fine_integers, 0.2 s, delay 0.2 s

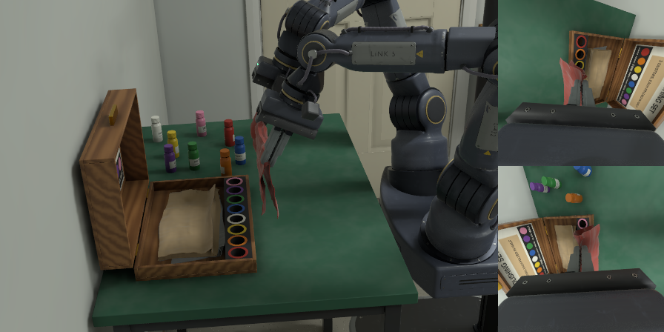R 459 21 188, 44 0 -90, -90 0 -44, 3. L 458 210 186, 43 0 -90, 90 1 43, 3. Base. Camera 508 1302 734, -1 -89 -46, -100 4 -6
45868,2134,18801,-19708,19664,-4582,274,45779,20977,18633,19653,19786,4440,300,0,0,0

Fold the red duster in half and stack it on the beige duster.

47907,2618,18793,-19612,19476,-4780,0,47819,21458,18609,19466,19600,4710,293,-4,-5,1
